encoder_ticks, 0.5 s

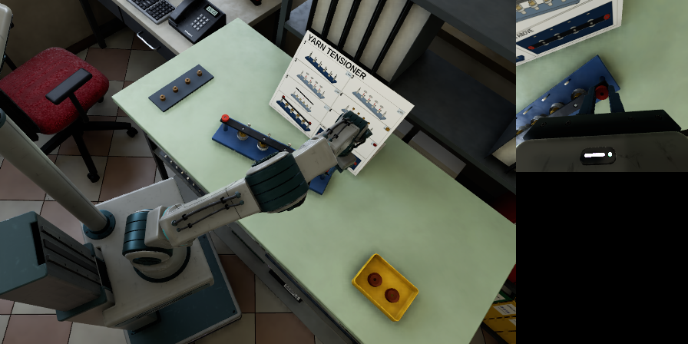R joints 22 44 40 88 -30 60 -162, 627 36 96, 0 1 -100, 13 -99 -1, 23. Torso joints 511. Base. Camera 145 -299 1040, 25 38 -89, 90 -42 7
2301,2543,2502,3047,1704,2730,201,23,511,0,0,2048

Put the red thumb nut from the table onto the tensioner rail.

2197,2502,2333,3043,1836,2700,833,18,510,0,0,2048
